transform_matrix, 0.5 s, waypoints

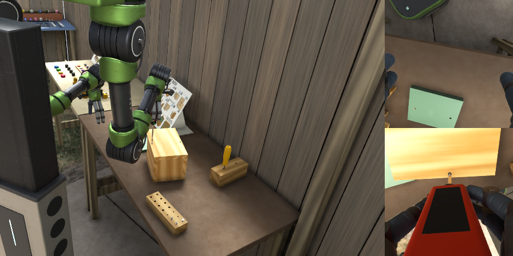R 476 -146 1142, 1 -1 -100, -77 -64 0, 35, tips 0 -25 144, 12 26 145, -12 26 146. L 484 178 1044, -10 -9 -99, 53 84 -13, 125, tips 0 72 146, 12 -70 147, -12 -70 147. Base. Camera -647 -692 1781, 84 27 -48, 36 -93 11
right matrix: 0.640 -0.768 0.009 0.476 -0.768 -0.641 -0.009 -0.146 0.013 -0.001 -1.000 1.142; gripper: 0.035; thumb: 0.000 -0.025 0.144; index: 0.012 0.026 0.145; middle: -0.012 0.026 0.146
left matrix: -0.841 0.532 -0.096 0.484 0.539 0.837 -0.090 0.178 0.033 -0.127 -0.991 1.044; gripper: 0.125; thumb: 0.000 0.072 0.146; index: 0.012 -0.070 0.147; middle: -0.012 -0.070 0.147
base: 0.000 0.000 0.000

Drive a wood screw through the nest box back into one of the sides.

right matrix: 0.640 -0.768 0.010 0.475 -0.768 -0.640 -0.009 -0.146 0.013 -0.002 -1.000 1.127; gripper: 0.020; thumb: 0.000 0.014 0.121; index: 0.012 -0.009 0.131; middle: -0.012 -0.008 0.131
left matrix: -0.841 0.532 -0.097 0.485 0.539 0.838 -0.087 0.178 0.035 -0.126 -0.991 1.045
